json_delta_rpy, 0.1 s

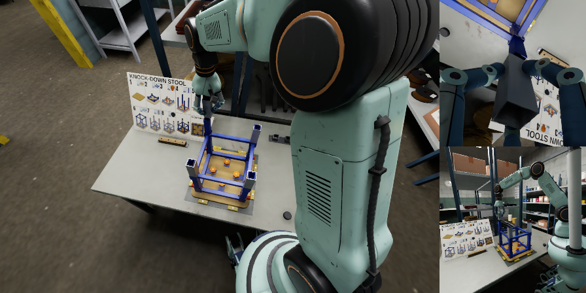R 498 141 346, 0 0 -100, 42 91 0, 26, tips 0 -19 145, 20 10 145, -20 10 145. Base. Camera 42 196 783, 54 -12 -84, -21 -98 0

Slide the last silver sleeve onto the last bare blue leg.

{"arm": {"position": {"x": -0.4, "y": 1.1, "z": 0.0}, "grip": 0.08}}
